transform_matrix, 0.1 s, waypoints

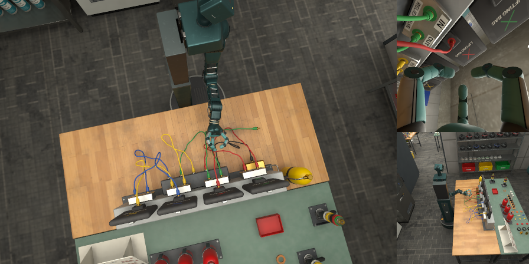R -5 -508 259, -13 -94 31, 28 26 92, 35, tips 0 -26 137, 23 13 137, -22 13 136. Base. Camera -122 -563 1482, 3 14 -99, 98 -22 0
matrix: 0.949 0.284 -0.134 -0.005 -0.211 0.262 -0.942 -0.508 -0.232 0.922 0.309 0.259; gripper: 0.035; thumb: 0.000 -0.026 0.137; index: 0.023 0.013 0.137; middle: -0.022 0.013 0.136
base: 0.000 0.000 0.000

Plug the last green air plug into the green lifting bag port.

matrix: 0.978 -0.075 -0.193 0.021 -0.174 0.206 -0.963 -0.501 0.112 0.976 0.188 0.239; thumb: 0.000 -0.027 0.137
